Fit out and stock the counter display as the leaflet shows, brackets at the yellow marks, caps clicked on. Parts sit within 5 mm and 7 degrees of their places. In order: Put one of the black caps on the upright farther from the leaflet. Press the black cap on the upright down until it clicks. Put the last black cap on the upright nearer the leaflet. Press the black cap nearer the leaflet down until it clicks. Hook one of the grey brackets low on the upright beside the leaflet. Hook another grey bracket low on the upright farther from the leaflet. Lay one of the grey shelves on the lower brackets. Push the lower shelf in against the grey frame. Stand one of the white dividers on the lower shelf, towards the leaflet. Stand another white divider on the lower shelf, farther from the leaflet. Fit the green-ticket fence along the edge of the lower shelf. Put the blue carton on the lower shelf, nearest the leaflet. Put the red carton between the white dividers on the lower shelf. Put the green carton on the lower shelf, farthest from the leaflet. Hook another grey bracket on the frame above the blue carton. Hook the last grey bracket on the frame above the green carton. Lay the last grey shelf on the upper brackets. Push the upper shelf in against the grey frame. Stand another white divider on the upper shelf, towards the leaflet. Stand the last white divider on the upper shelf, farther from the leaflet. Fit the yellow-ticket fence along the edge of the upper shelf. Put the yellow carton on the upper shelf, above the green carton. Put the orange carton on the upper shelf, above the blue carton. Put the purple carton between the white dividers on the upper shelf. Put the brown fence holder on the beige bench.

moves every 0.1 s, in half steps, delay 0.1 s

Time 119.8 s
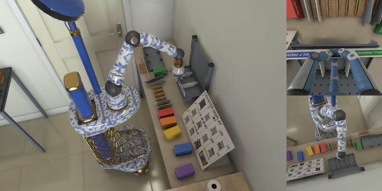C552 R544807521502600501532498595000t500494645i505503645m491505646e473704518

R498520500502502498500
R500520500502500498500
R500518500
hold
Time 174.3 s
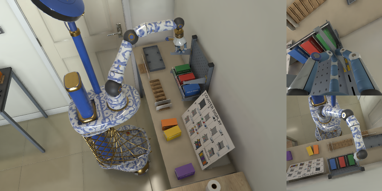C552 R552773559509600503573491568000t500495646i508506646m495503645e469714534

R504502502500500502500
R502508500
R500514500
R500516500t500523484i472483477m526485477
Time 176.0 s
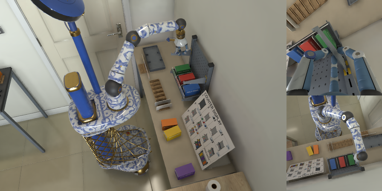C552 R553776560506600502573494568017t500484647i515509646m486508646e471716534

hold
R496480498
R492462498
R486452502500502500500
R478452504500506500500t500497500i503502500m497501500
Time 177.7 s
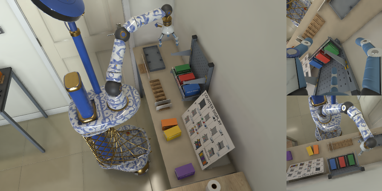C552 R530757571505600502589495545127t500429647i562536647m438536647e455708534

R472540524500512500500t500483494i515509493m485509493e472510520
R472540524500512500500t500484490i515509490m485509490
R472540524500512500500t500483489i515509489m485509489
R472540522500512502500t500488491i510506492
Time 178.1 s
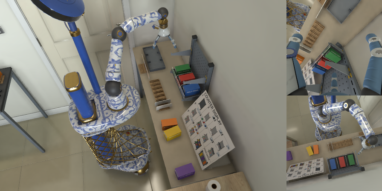C552 R524765576505600501593495536142t500407640i581547640m419547640e449710538

R474540522502512502500m494503495
R472540524502512500500
R472542524500512500500
R472542524500512502500
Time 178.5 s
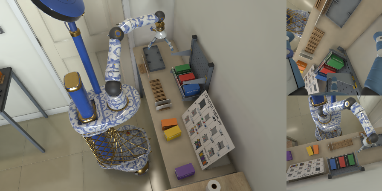C552 R518774581504600501596495528142t500398633i588551634m412551634e445711540

R472540524500512502500
R472540522500512500500e476518518
R472540522500512500500e476520518
R472540524502512500500e480518516
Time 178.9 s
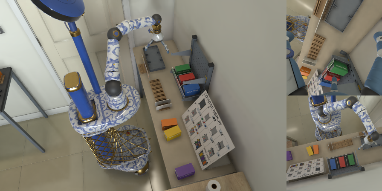C552 R512783586504600500598496519142t500398633i588551634m411551633e441715544

R472540522502512502500e482516514
R472540522500512502500
R472542524500512502500
R472542524500512500500
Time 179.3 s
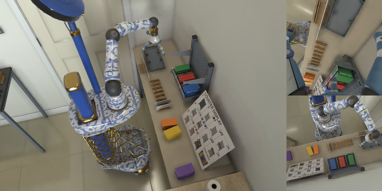C552 R507791591503600500599497511142t500398633i588551634m411551633e437719547

R472542522500512500500
R472540524502512500500
R472540524502512502500
R474538522500512502500
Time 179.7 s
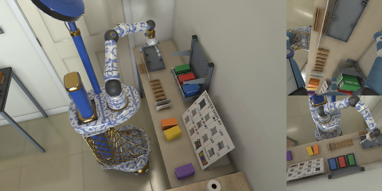C552 R501800597503600500600497501142t500398633i588551634m411551633e434723550

R472540522500512502500
R472540524502510500500
R472542524502510500500e482528514
R472542524500512500500
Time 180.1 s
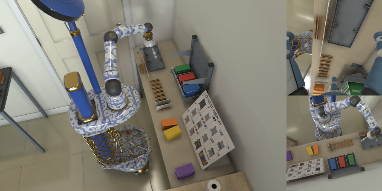C552 R495809602502600500600498493142t500398633i588551634m411551633e431727553

R472542524500512502500
R474540522502512502500
R482544522502514502500
R492546522500514500500
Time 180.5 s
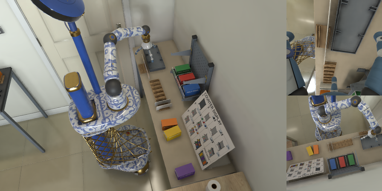C552 R490817607501600500599499484142t500398633i588551634m411551633e429733556

R510546520500514500500
R524542516500514502500
R536538511502514502500
R538536509502512500500
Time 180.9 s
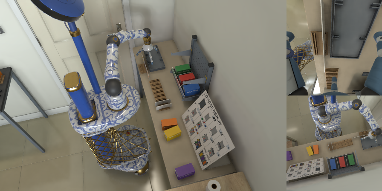C552 R493827611500600499596499474142t500398633i588551634m411551633e432741559

R530540505502508500500e526538512
R522546504500506500500
R512544502
R504536502
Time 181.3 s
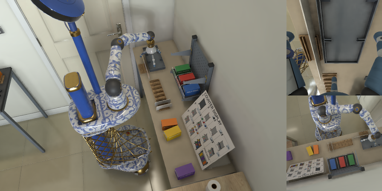C552 R499836612500600499595500468142t500398633i588551634m412551633e438749561

R500520500
hold
hold
R500498498
R502500498
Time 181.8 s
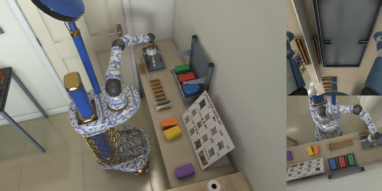C552 R499840612500600500595499468142t500398633i588551634m412551633e439751562

R510504502
R518512504
R524516506
R524516506
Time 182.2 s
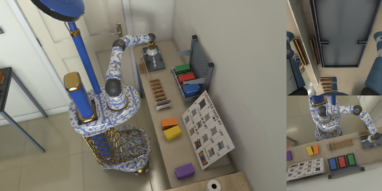C552 R501841612500600500595499468142t500398633i588551634m412551633e441753562

R522512506
R518512504502500500500
R510514502t500501501
R504518500
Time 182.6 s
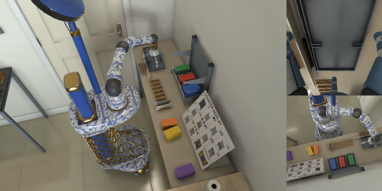C552 R505844613500600500595500468142t500397632i588551634m412551633e447756562

R500522500t500502501
R500522500
R500520500
R500518500
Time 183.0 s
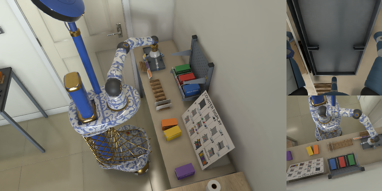C552 R506848613500600500595500468142t500398633i588551634m411551633e448759562

hold
hold
R502502500t500503503
Rt500504503
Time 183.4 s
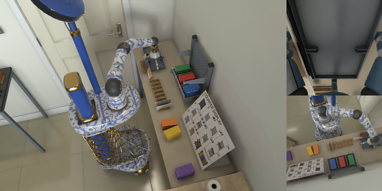C552 R505850613500600501595500468142t500396631i588551634m412551633e448760562

Rt500501501i498499501m503498502
Rt500501500i496498503m505497504
Ri496498503
Ri496498503m505498504
Rt500501501i495497504m504498504
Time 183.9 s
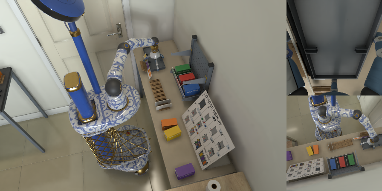C552 R506850613500600501595500468142t500395630i585549636m416548637e448760562

Ri499499500m502499501
Rt500505504i493496504m507496504
Rt500506504i494496503m506496503
Rt500507504i494496504m506496503
Rt500506504i496497503m504498503
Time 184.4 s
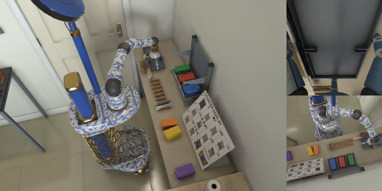C552 R506850613500600500595500468142t500395631i582548638m419546639e448760562

Rt500506504i496497503m504499502
Ri496496503m504499502
hold
hold
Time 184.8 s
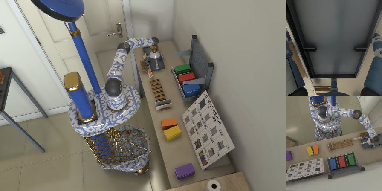C552 R506850613500600501595500468142t500397632i581547639m420545640e448760562

hold
Rt500506504
hold
Rt500506504i495497503m503499502
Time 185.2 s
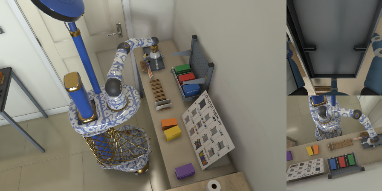C552 R506850614500600501595500468142t500397632i581546639m421545640e448760562

Rt500506504i494496504m505497503
Rt500507504i492495504m506497503
Rt500508505i491494505m507496504
Rt500509505i490494505m508496504
Rt500510506i490493506m509495505
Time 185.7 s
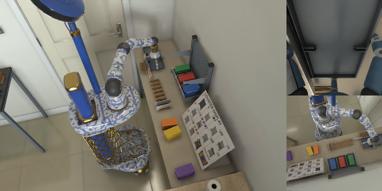C552 R506850614500600500595500468142t500398633i580546640m422544641e448760562

Rt500511506i489492506m510495505
Rt500511506i488491506m511494505
Rt500512507i486490507m511494505
Rt500513507i485489507m512493505
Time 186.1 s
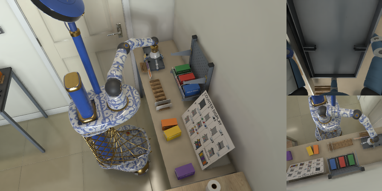C552 R506850613500600500595500468142t500399633i579545640m423543641e448760562

Rt500514508i484489508m513493506
Rt500515508i483488508m514492506
Rt500516508i482487508m515492506
Rt500517508i481486508m516491506
Ri479485509m517491507
Rt501518509i478484509m518490507
Rt501519509i477483509m519490507
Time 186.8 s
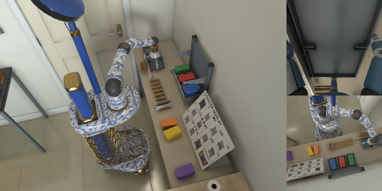C552 R506850613500600500595500468142t500400634i579545640m425542642e448760562

Rt501520509i476482509m519489507
Rt501521510i474481510m520489507
Rt501522510i473480510m522488507
Rt501523510i472479509m523488507
Rt501524510i471478509m524487507
Rt501525510i470477509m525487507
Rt501526511i469476509m526486507
Rt501527511i468475509m527486507
Rt501528511i467474509m528485507
Rt501530512i465473509m529485507
Rt501531512i464472509m529484507
Rt501532512i463471509m530483507
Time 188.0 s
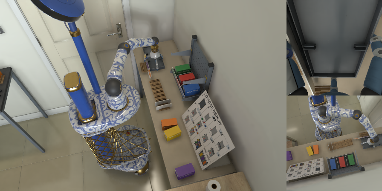C552 R506850613499600500595501468142t500400634i578544640m426541643e449760562

Rt501533512i461470509m531483507
Rt501534512i460469508m532482507
Rt501534512i460468508
Rt501534512
Rt501535512
Rt501535512i460467508m531483507
Rt501535512
Rt501535512
Rt502535512m530483507
Rt502535512
Rt502535512i459467508m529484507
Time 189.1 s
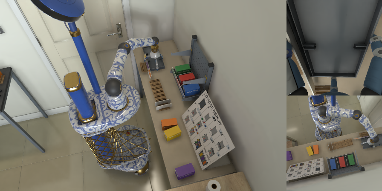C552 R506850613499600500595501468142t500400635i578543641m427540643e449760562

Rt502535512i459466508
Rt502535512
Rt502535512m528484507
Rt502535512
Rt502535512
Rt502535512i459465508m527485507
Rt502535512
Rt502535512
R500504500t502535512m526485507
R500502500t502535512
R500498500t502535512i459464507m526486506
R500496500t502536512m525486506
R498494500t502536512
R498488500t502537512
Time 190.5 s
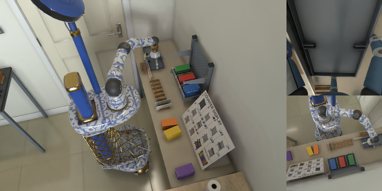C552 R506849613499600501595502468142t500400635i578542641m427540643e449759562

R500474502t502538512i458465507m524487506
R500460500t502537512i456465507e488484500
R500446496t502535511i456465506e484478500
R496442490t500531507i447476493m553473493
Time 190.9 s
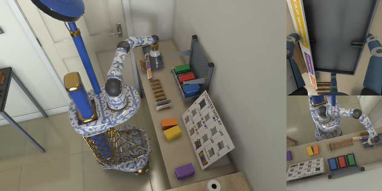C552 R506843613499600502595502468135t500418642i565531647m435534647e448756562

R501426470496500498500t500535499i461489486m548474485
R503416446t500537494i470493485m541478481
R505414430498500502500t500478498i503505505m491506503
R505416424t500469500i509506510m484510510e474426476
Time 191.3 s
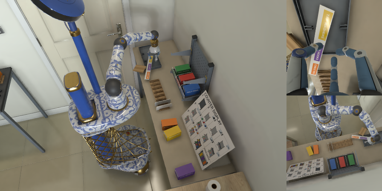C552 R506829608500600500595500468022t500465647i509505637m490505637e443745560

R507416420498500504500t500477500i509506509m489507510e478432472
R505416420t500504498i500500502m499500502
R505416422496500504500i496498500m503498500
R505416422t500507500m504498500
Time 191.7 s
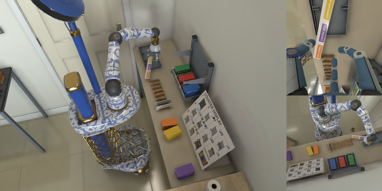C552 R507812592498600501595502468055t500440647i517510646m477513646e438729554

R505416420496500504500t500506500i496498500
R505416422t500505500i496498500m503498500e491446460
R505416422498500504500t500505500i496498500m504498500e491450460
R505418422t500505500i496497500m504498500e493452458
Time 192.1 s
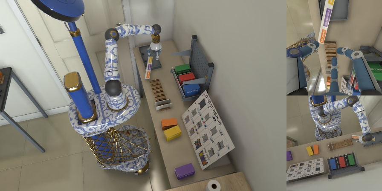C552 R507795575496600500595504468043t500449646i513508646m481511646e436716545

R505416420498500504500t500505500i496497500m504498500
R505416420496500504500t500505500i496497500m504498500
R505416422t500505500i496498500m504498500
R507416420496500504500t500505500i496498500m504498500
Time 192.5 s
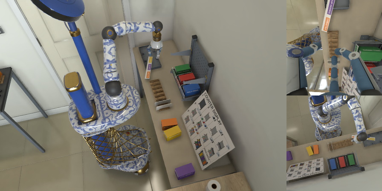C552 R508777559493600500595506468032t500455647i508505647m485509646e434705535

R509418420t500505500i496498500m504497500e505466456
R515422418498500504500t500505500m504497500e511472460
R526430416498500504500t500505500m504497500e523478464
R542442411498500504500t500505500m504497500e541484469
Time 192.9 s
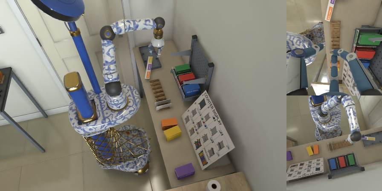C552 R509761543491600499594508468021t500461647i504502647m489506647e435698525

R558460415498500504500t500505500m505497500e558494481
R571478419496500504500t500505500m506497499e572506493
R583496425496500504500t500505500e586518502
R591510430t500505500e596526504
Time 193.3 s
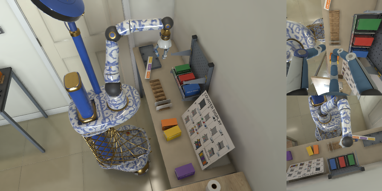C552 R520752525488599498594510468015t500467647i505502647m492504648e446696521

R593520436500500502500t500505500e600534502
R593526440500500502500t500505500
R595528444t500505500
R595530450498500500500t500505500
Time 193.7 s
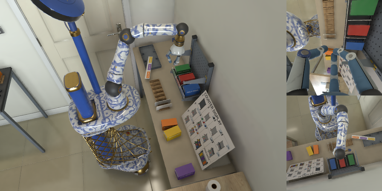C552 R539755512485599498594513468011t500473647i506501648m493503648e467703521

R585532468t500505500
R576532491500500500500t500505500
R558528503t500505500
R540522507t500505500
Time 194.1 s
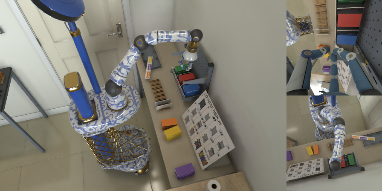C552 R558762504484599497594514468006t500480647i506501648m493503648e490716515

R518510508t500505500
R506502504t500505500
Rt500505500
R500500500t500505500
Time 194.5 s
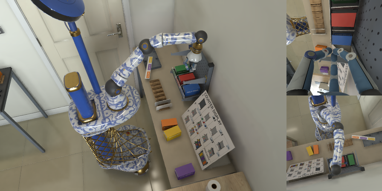C552 R562764505484599497594514468003t500486647i506501648m493503648e492718514

R498500502500498500500t500501500i504505499m497502499
R490506508502492500500t500495500i509507499m492505499
R478514516502484500500t500488500i513509499m487508499
R462522525502476500500t500484500i516509500m484509500e455480537
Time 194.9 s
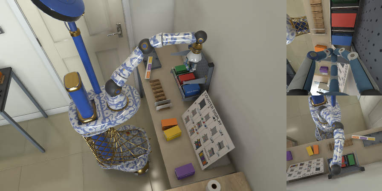C552 R562764506485599497594514470006t500488647i509505647m491505647e491717515

R453526531504468498500t500483500i517510500m484510500e445474539
R449530537504462500500t500482500i517510500m484510500
R447530537504462500500t500482500i517510500m484510500
R447532537504462500500t500487500m487507500
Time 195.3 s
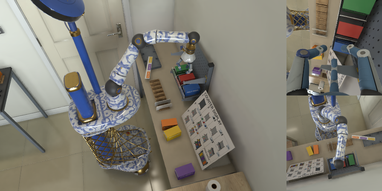C552 R553770512486599497599514492048t500467647i527516646m473516647e480712522

R445532537504462500500m492504500
R447534539504462500500
R447534539504460500500i502501500
R447534539504460500500
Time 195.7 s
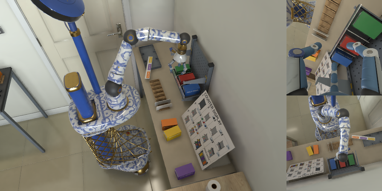C552 R542777520487599496597513519074t500454647i539522646m461523647e468706524

R445532537504462500500e454482505
R445532537504462502500
R445532537504462502500
R447534539504462500500
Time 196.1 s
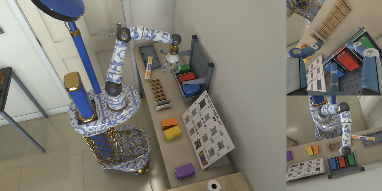C552 R530785528489599496588512547075t500454647i540523646m460523647e458702525

R449534539504462500500
R451534541504460500500
R453536541502460500500
R455536545502462500500
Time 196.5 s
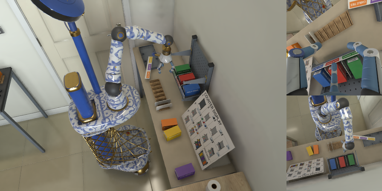C552 R519792536490599495571510570075t500454647i540523646m460523647e452699523

R457538547504462502500e482504512
R461538549504462502500
R463540551502462500500
R467540553502462500500
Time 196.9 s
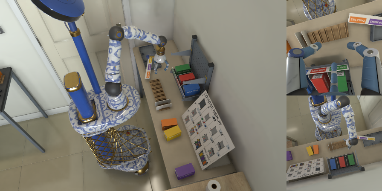C552 R511800545491599495549509587075t500454647i540523646m460523647e448700526

R469542553504460502500
R471542553504460502500
R473540552504462500500
R473540552502462500500
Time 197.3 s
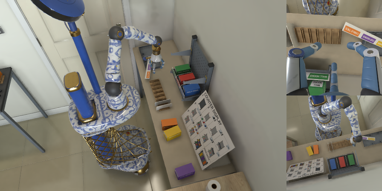C552 R504809557492600494522508597075t500454647i540523646m460523647e447703530

R473540552502462500500e495524530
R473542552504462500500e495526530
R471542555504460500500
R471542555504460500500
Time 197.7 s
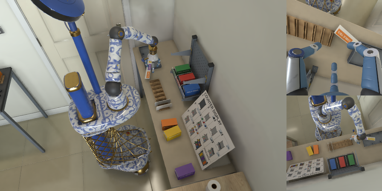C552 R499817568494600493494506600075t500454647i540523646m460523647e446708536

R473542552502462500500
R475546548502466502500
R479550540502472502500
R488546522
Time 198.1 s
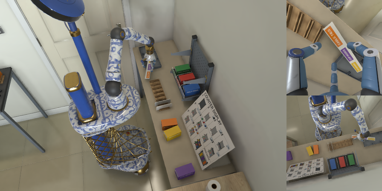C552 R493827579495600493467505594075t500454647i540523646m460523647e447714542

R496536508502496500500
R500520500
hold
hold
